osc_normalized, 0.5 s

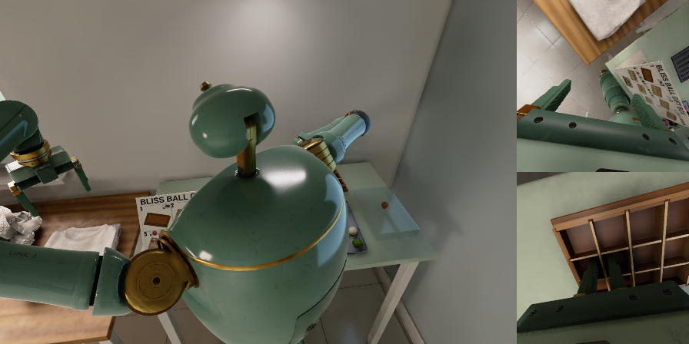R 305 -575 33, 0 0 -100, -61 -79 0, 20. L 425 277 433, 0 0 -100, 0 -100 0, 110. Base. Camera -295 303 891, 56 -56 -61, -72 -69 -3

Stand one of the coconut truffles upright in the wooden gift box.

[-0.002, 0.000, 0.107, 0.000, 0.000, 0.000, 0.63, 0.000, 0.000, 0.000, 0.000, 0.000, 0.000, -1.00, 0.000, 0.000, 0.000]
